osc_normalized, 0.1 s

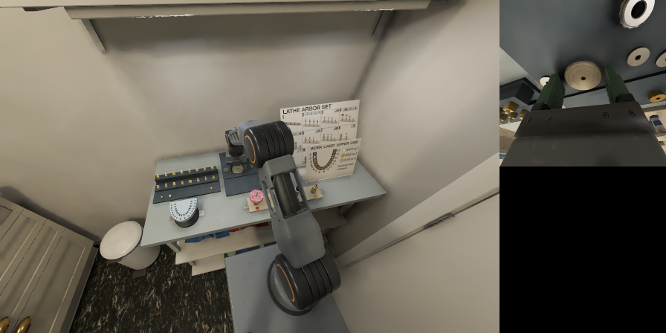R 579 71 30, -1 0 -100, -20 -98 0, 68. Base. Camera 17 148 664, 65 -16 -75, -24 -97 0

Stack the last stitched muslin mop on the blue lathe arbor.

[0.000, 0.000, 0.000, 0.000, 0.000, 0.000, -0.44, 0.000, 0.000, 0.000]
